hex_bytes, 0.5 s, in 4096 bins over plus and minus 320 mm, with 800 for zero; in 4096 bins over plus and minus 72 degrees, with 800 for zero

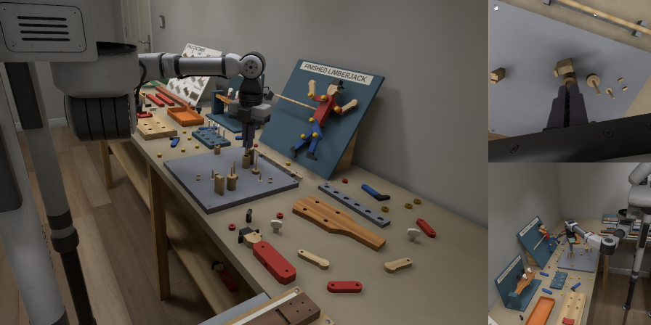R 30 347 871, 0 100 0, 89 0 -45, 3. Base. Camera 440, 2 43 90, 100 -5 0

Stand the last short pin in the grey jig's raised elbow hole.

7FA801866800800800FFF800800800
